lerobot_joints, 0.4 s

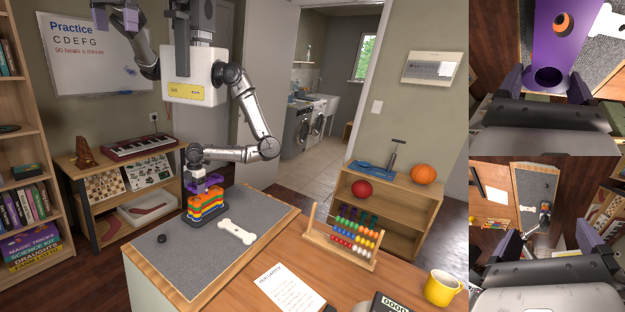R joints 124 -19 -108 21 -50 110 -138, 569 100 818, 0 0 -100, 0 -100 0, 94. L joints 13 40 -58 120 31 -91 -135, 292 169 194, 1 0 -100, 30 95 0, 75. Torso joints 719. Base. Camera 1116 670 763, -86 -33 -39, -38 92 6
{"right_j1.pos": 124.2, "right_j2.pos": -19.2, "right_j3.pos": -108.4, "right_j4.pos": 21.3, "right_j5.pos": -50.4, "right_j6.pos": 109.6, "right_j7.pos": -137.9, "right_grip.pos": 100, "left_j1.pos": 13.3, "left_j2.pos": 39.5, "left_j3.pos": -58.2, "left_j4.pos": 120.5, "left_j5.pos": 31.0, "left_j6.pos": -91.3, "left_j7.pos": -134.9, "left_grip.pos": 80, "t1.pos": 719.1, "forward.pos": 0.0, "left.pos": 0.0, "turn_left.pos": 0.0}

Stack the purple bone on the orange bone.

{"right_j1.pos": 124.2, "right_j2.pos": -19.2, "right_j3.pos": -108.5, "right_j4.pos": 21.2, "right_j5.pos": -50.4, "right_j6.pos": 109.6, "right_j7.pos": -137.9, "right_grip.pos": 100, "left_j1.pos": 12.5, "left_j2.pos": 39.0, "left_j3.pos": -59.2, "left_j4.pos": 117.2, "left_j5.pos": 29.7, "left_j6.pos": -88.2, "left_j7.pos": -135.7, "left_grip.pos": 68, "t1.pos": 719.2, "forward.pos": 0.1, "left.pos": 0.0, "turn_left.pos": 0.0}
